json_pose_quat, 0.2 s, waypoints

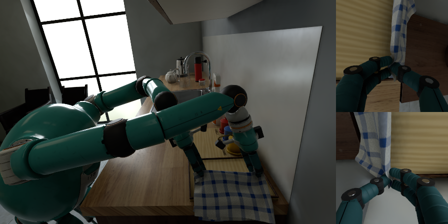R 757 -185 75, 30 -5 -95, 0 100 -5, 0, tips 0 -10 145, 12 4 147, -12 4 146. L 594 -182 75, 38 -31 -87, 1 -94 34, 0, tips 0 6 144, 12 -7 145, -12 -7 146. Base. Camera 570 -633 456, -11 92 -37, 99 7 -11
{"right": {"position": [0.757, -0.185, 0.075], "rotation": [0.152, -0.002, 0.988, -0.025], "gripper": 0.000, "thumb": [0.000, -0.010, 0.145], "index": [0.012, 0.004, 0.147], "middle": [-0.012, 0.004, 0.146]}, "left": {"position": [0.594, -0.182, 0.075], "rotation": [0.168, 0.966, 0.040, 0.190], "gripper": 0.000, "thumb": [0.000, 0.006, 0.144], "index": [0.012, -0.007, 0.145], "middle": [-0.012, -0.007, 0.146]}, "base": [0.000, 0.000, 0.000]}

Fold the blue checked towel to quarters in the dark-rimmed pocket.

{"right": {"position": [0.758, -0.122, 0.052], "rotation": [0.153, 0.003, 0.988, 0.011], "thumb": [0.000, -0.001, 0.140], "index": [0.012, -0.005, 0.143], "middle": [-0.012, -0.002, 0.143]}, "left": {"position": [0.593, -0.118, 0.053], "rotation": [0.101, 0.976, 0.027, 0.191], "thumb": [0.000, -0.002, 0.141], "index": [0.012, -0.003, 0.143], "middle": [-0.012, 0.002, 0.142]}}
